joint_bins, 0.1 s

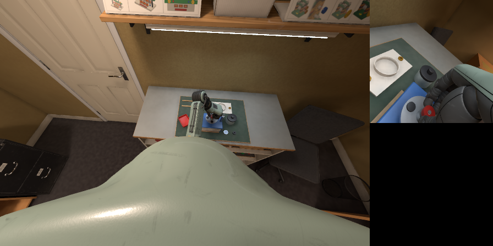R joints 7 16 95 -37 -101 69, 580 -181 141, -1 0 -100, 5 -100 0, 17, tips 24 38 148, 30 75 150, 8 73 149, -13 49 73. Torso joints 833. Camera 94 3 915, 47 2 -88, 4 -100 0

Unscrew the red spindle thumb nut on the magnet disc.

133 120 138 140 143 98 0 128 128 128 128 127 127 128 128 128 128 128 127 128
